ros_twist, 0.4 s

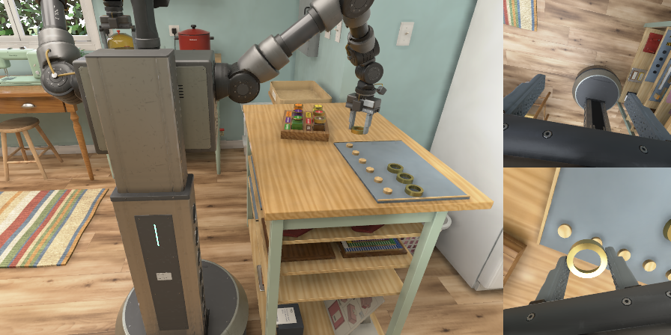R 179 -697 945, 0 0 -100, -78 -62 0, 50. L 536 235 1181, 0 0 -100, 0 -100 0, 110. Base. Camera -893 -234 1390, 87 -5 -49, -6 -100 1

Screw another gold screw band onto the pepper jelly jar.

right_twist: {linear: {x: 0.121, y: 0.128, z: 0.025}, angular: {x: 0.00, y: 0.00, z: 1.85}}
right_gripper: {position: 0.038}
left_twist: {linear: {x: 0.000, y: 0.000, z: 0.000}, angular: {x: 0.00, y: 0.00, z: 0.00}}
left_gripper: {position: 0.110}
cmd_vel: {linear: {x: 0.000, y: 0.000}, angular: {z: 0.000}}
